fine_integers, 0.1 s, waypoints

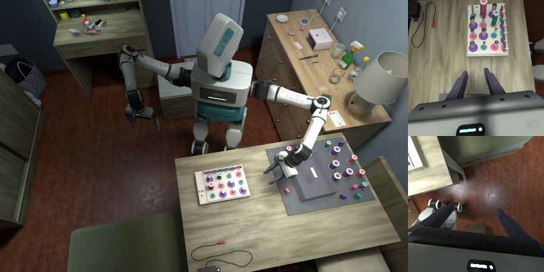R 381 -355 252, 0 0 -100, 0 -100 0, 128. L 486 351 147, 22 -39 -89, -87 -50 1, 50. Base. Camera 1007 124 1375, -49 -12 -86, -22 98 -1
38098,-35541,25200,-31409,14,-11,12800,48615,35135,14729,24634,-14244,5821,5045,0,0,0

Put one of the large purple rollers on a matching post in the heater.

38005,-35609,25157,-31419,16,-8,12800,45688,44629,14619,26495,-12230,5437,5045,-11,-3,0
